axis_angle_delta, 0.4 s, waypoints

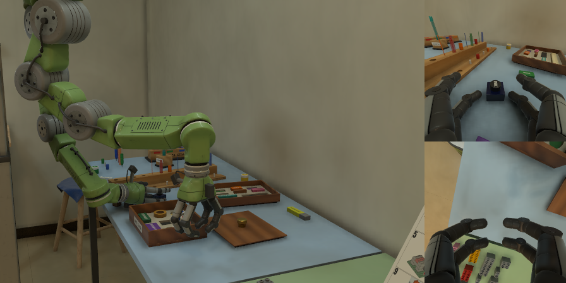R 344 -469 90, 0 -1 -100, 92 39 0, 23, tips 18 -19 130, 18 20 130, -18 19 130, -18 -19 130. L 396 49 29, 88 42 -24, 43 -90 1, 98, tips 18 44 147, 18 -69 147, -18 -33 147, -18 33 147. Base. Camera -69 -1535 572, 38 90 -21, 92 -39 1

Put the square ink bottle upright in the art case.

right position: 0.0 0.0 0.0; thumb: 0.0 0.0 0.0; index: 0.0 0.0 0.0; middle: 0.0 0.0 0.0; ring: 0.0 0.0 0.0
left position: 1.0 0.6 0.4; rotation: -0.45 0.89 0.04 25.6; gripper: 7.1; thumb: 0.0 -1.1 0.0; index: 0.0 1.9 0.0; middle: 0.0 -0.1 0.1; ring: 0.0 0.0 0.0
base: 0.0 0.0 0.0
